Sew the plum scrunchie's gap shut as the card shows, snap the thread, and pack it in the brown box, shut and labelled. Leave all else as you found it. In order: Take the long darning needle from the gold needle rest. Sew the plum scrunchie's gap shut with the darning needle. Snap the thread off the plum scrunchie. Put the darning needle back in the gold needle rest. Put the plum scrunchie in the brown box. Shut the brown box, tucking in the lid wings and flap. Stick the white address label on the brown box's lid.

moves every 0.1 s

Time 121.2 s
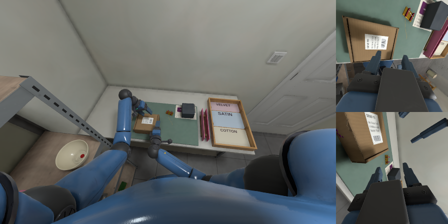C555 R484684345503540591500409540060e551656249 L464677365542591505591458491060e444642284 E493555

hold
R500500500
hold
hold
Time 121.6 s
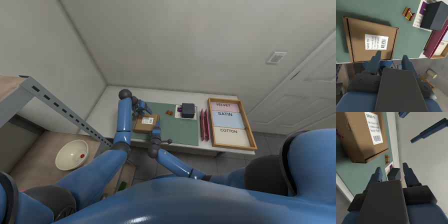C555 R485684344503540591500409540060e551656249 L464677364542591505591458491060e444642284 E493555

hold
hold
hold
hold
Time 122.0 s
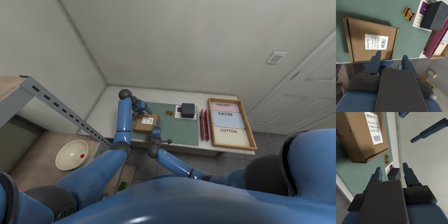C555 R485684345503540591500409540060e551656249 L464677365542591505591458491060e444642284 E493555

done
